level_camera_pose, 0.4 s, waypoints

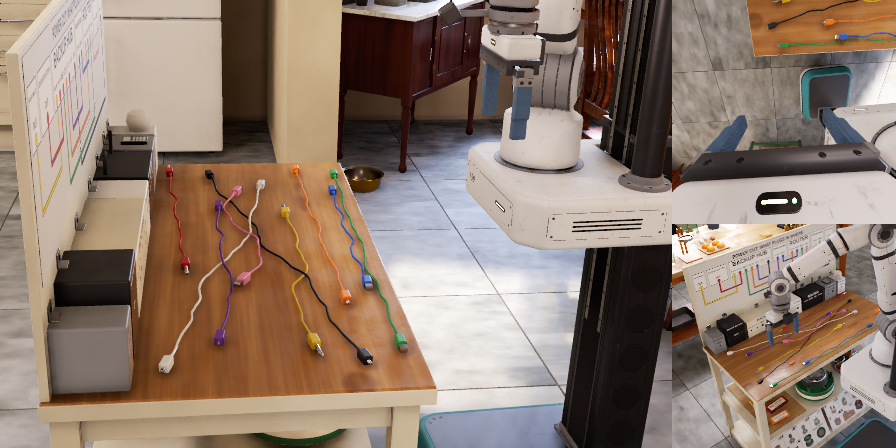R 243 353 1290, 0 100 0, -17 0 99, 110. Base. Camera 1471, 1 37 93, 100 -3 0
R561588573500600500483500599110 B500500500

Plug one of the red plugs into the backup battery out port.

R562588572500600500482500598110 B510499462
